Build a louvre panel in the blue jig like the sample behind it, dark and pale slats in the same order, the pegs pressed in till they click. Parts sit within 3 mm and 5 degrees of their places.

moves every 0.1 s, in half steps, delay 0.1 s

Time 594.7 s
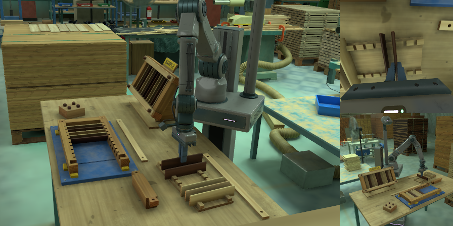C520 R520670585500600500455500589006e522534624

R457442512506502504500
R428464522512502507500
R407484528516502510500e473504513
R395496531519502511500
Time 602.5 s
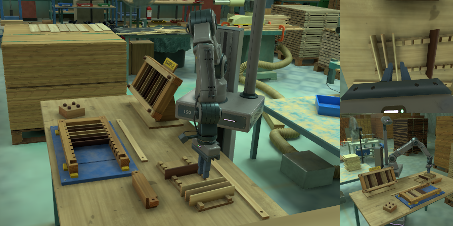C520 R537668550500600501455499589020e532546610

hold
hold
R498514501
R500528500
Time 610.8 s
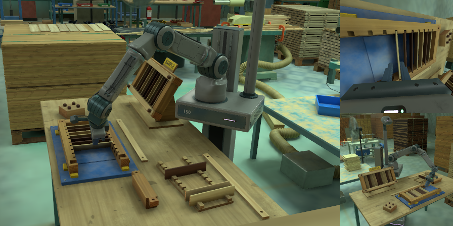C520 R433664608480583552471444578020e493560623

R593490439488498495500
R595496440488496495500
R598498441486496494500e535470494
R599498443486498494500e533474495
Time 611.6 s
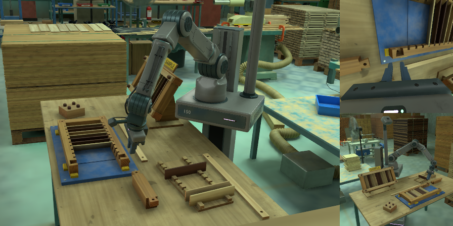C520 R473662583484592535464462585020e509547619

R596498442486496494500
R596498442488498493500
R596498442488498493500
R598498441486498494500
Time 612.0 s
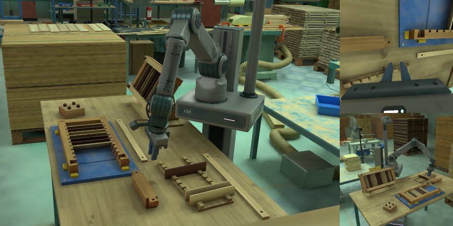C520 R494662571488596526461472587020e517545616

R598498441486496494500
R598498441488496493500e530502488
R596498442488498493500e529506486
R596498442488498493500e532506484
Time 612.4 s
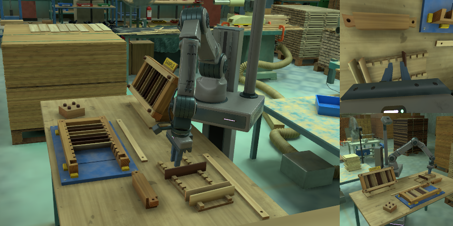C520 R515661558492598516457482589020e525544613

R598498441486496494500e536506483
R593504444487496495500e535512481
R577518453488498495500
R559532467493498495500
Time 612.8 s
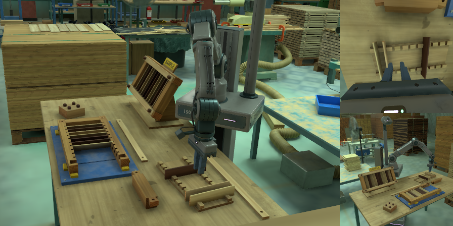C520 R534662546496600507455492589020e532546610

R534540479
R514538493497500499500
R501522497
hold
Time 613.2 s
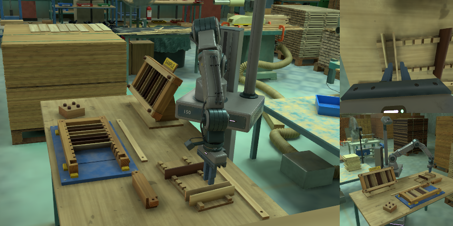C520 R541669543498600504454495589020e535552605

R500498500
hold
hold
hold
R498500501
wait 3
R500514500
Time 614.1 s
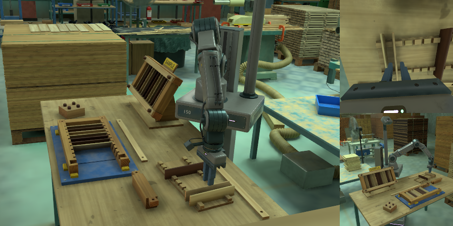C520 R541669543498600504454496589020e535552605

R500530500
R500538500
R500536500
R500522500
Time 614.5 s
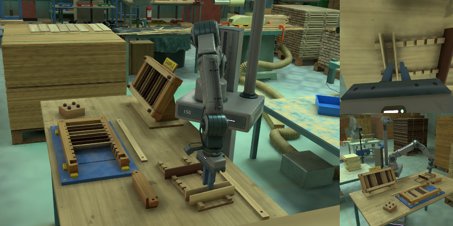C520 R541674543498600504454496589020e535555603

hold
hold
hold
R499500503500500500480
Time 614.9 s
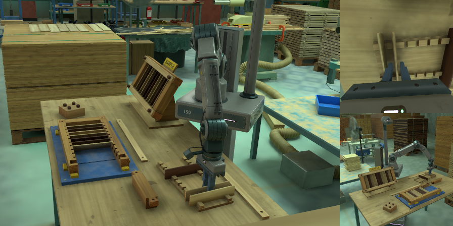C520 R541677543498600504454496589020e535557602

hold
hold
R500500500
R500490500
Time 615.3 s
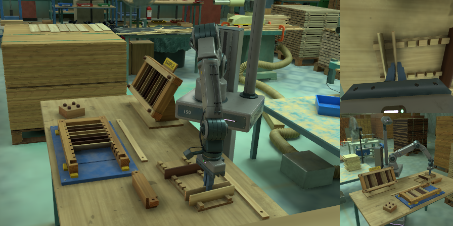C520 R541677543498600504454496589006e535557602

R500470500
R500450500
R497436499
R487434504
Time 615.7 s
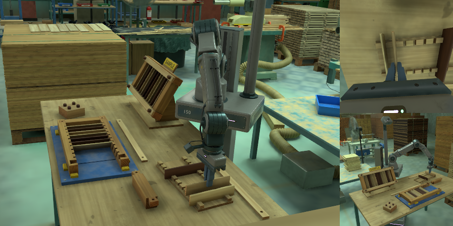C520 R541670543498600504454496589006e536553604

R471438514504502503500
R447454528509502505500
R422474540512502505500e468482520
R406490548512502507500e460490519
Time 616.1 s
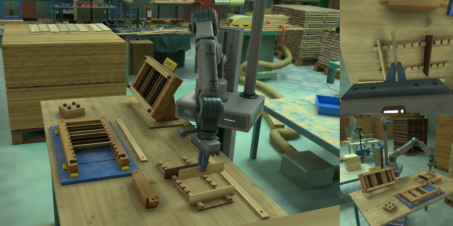C520 R533659547496600507455491589006e534545610

R397496550513502509500
R398498552513502509500
R400498551513502509500
R400498551513502509500
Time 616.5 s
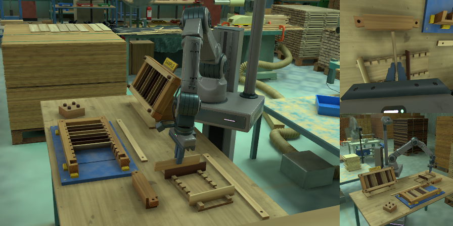C520 R512658557490598517457481588006e526544613

R400498551515502508500
R400498551514502506500
R400496551512502507500e461508512
R400496551513502509500e463508511
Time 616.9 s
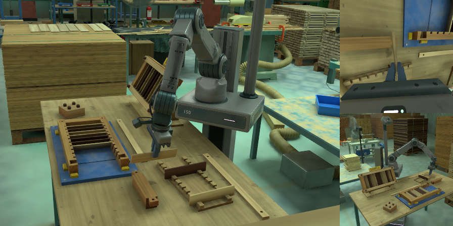C520 R490657568485595527460470586006e520544615

R400496551513502509500
R400498551513502509500
R401498553513504509500
R400496551515504508500
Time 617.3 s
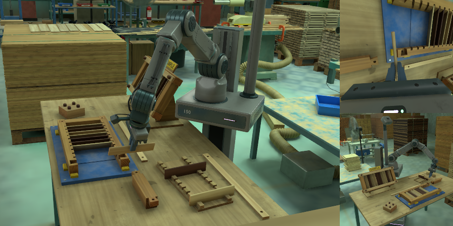C520 R469657579480591536464459584006e512547617

R400496551514502506500
R402496550512502507500
R400496551513502509500
R411504550512502507500e461532508
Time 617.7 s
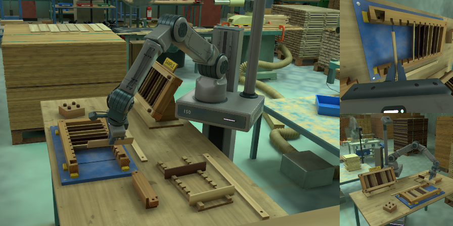C520 R448656589476586545468449580006e505552618

R426518549510502506500
R446528544506500504500
R467532534504500503500
R484526521
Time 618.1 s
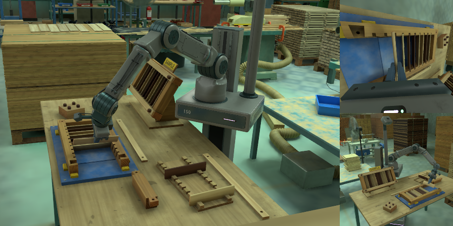C520 R434660599474582551471443577006e498558620

R496514511
hold
hold
hold
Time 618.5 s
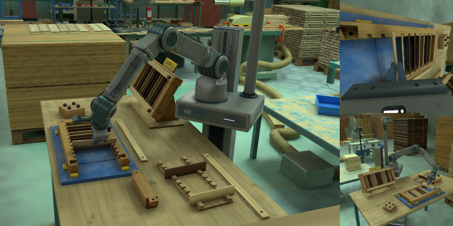C520 R433663601473582551471443577006e496560620

R500502500
R499506503
R496512506
R496516511
R499514512
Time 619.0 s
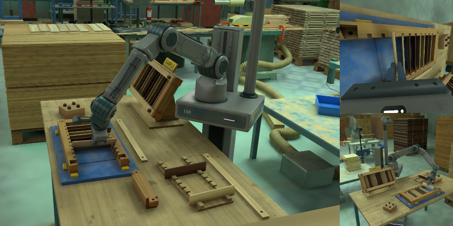C520 R432664602473582551471443577006e496561620

R501512511
R498514510
R495520513501502497500
R493528517502504495500
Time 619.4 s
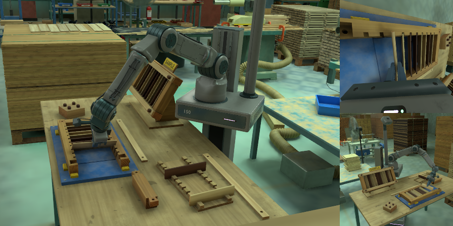C520 R432667604473582551471443577006e495562620

R490532520503506492500
R491532522501506493500
R492528520500504496500
R496518511
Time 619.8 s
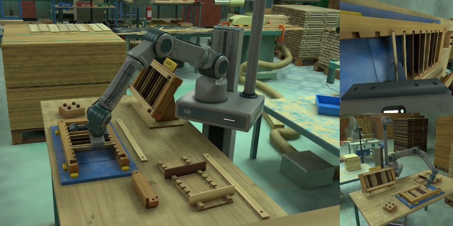C520 R430673608479582553472443577006e491567621

R500506504
hold
hold
R500500500500500500514
